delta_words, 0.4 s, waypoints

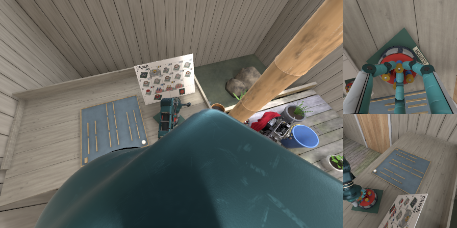R 16 791 406, 0 100 0, -46 0 -89, 17, tips 0 -18 151, 13 8 152, -15 9 151. Base. Head -53 63. Camera 885, 0 89 46, 100 0 0

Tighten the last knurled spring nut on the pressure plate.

R up 1 away 1 cw 34 close 16t500506497i491495494m509494495 B500500500 E501500
